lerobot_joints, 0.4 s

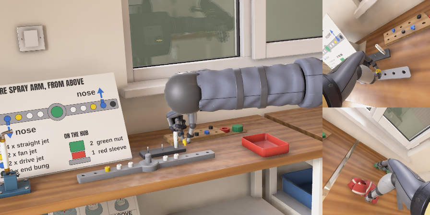R joints 88 40 -62 108 -118 98 -122, 558 -155 1052, 0 0 -100, 100 0 0, 96, tips 15 -12 123, 21 106 124, 4 106 125, -13 107 122, -28 104 102. L joints 80 84 -87 110 52 -65 66, 506 474 875, 0 1 -100, -86 -50 -1, 3, tips 15 -34 124, 16 -60 125, 7 -45 63, -10 -43 56, -22 -41 51. Torso joints 614. Base. Camera -806 761 1314, 96 -16 -24, -18 -98 -6
{"right_j1.pos": 87.6, "right_j2.pos": 39.9, "right_j3.pos": -62.4, "right_j4.pos": 107.7, "right_j5.pos": -118.0, "right_j6.pos": 98.3, "right_j7.pos": -121.6, "right_grip.pos": 100, "right_thumb_x.pos": 15.0, "right_thumb_y.pos": -12.0, "right_thumb_z.pos": 123.1, "right_index_x.pos": 21.1, "right_index_y.pos": 105.6, "right_index_z.pos": 124.2, "right_middle_x.pos": 4.0, "right_middle_y.pos": 106.3, "right_middle_z.pos": 125.3, "right_ring_x.pos": -12.5, "right_ring_y.pos": 106.7, "right_ring_z.pos": 121.6, "right_little_x.pos": -28.1, "right_little_y.pos": 104.4, "right_little_z.pos": 102.2, "left_j1.pos": 79.9, "left_j2.pos": 84.3, "left_j3.pos": -87.3, "left_j4.pos": 110.4, "left_j5.pos": 52.3, "left_j6.pos": -65.2, "left_j7.pos": 66.2, "left_grip.pos": 4, "left_thumb_x.pos": 15.0, "left_thumb_y.pos": -34.0, "left_thumb_z.pos": 124.2, "left_index_x.pos": 15.6, "left_index_y.pos": -59.5, "left_index_z.pos": 125.1, "left_middle_x.pos": 6.6, "left_middle_y.pos": -45.3, "left_middle_z.pos": 62.6, "left_ring_x.pos": -9.9, "left_ring_y.pos": -43.4, "left_ring_z.pos": 55.5, "left_little_x.pos": -21.8, "left_little_y.pos": -41.4, "left_little_z.pos": 51.0, "t1.pos": 613.7, "forward.pos": 0.0, "left.pos": 0.0, "turn_left.pos": 0.0}

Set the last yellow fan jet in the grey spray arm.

{"right_j1.pos": 87.6, "right_j2.pos": 39.9, "right_j3.pos": -62.4, "right_j4.pos": 107.7, "right_j5.pos": -118.0, "right_j6.pos": 98.3, "right_j7.pos": -121.6, "right_grip.pos": 100, "right_thumb_x.pos": 14.9, "right_thumb_y.pos": -12.0, "right_thumb_z.pos": 123.1, "right_index_x.pos": 21.1, "right_index_y.pos": 105.6, "right_index_z.pos": 124.3, "right_middle_x.pos": 3.9, "right_middle_y.pos": 106.3, "right_middle_z.pos": 125.3, "right_ring_x.pos": -12.6, "right_ring_y.pos": 106.7, "right_ring_z.pos": 121.6, "right_little_x.pos": -28.2, "right_little_y.pos": 104.3, "right_little_z.pos": 102.2, "left_j1.pos": 79.0, "left_j2.pos": 84.2, "left_j3.pos": -87.7, "left_j4.pos": 110.2, "left_j5.pos": 51.5, "left_j6.pos": -64.2, "left_j7.pos": 66.9, "left_grip.pos": 1, "left_thumb_x.pos": 16.0, "left_thumb_y.pos": -45.2, "left_thumb_z.pos": 121.1, "left_index_x.pos": 17.1, "left_index_y.pos": -48.7, "left_index_z.pos": 121.3, "left_middle_x.pos": 6.6, "left_middle_y.pos": -45.3, "left_middle_z.pos": 62.5, "left_ring_x.pos": -10.0, "left_ring_y.pos": -42.9, "left_ring_z.pos": 55.7, "left_little_x.pos": -21.2, "left_little_y.pos": -41.0, "left_little_z.pos": 51.3, "t1.pos": 613.7, "forward.pos": 0.1, "left.pos": 0.0, "turn_left.pos": 0.0}
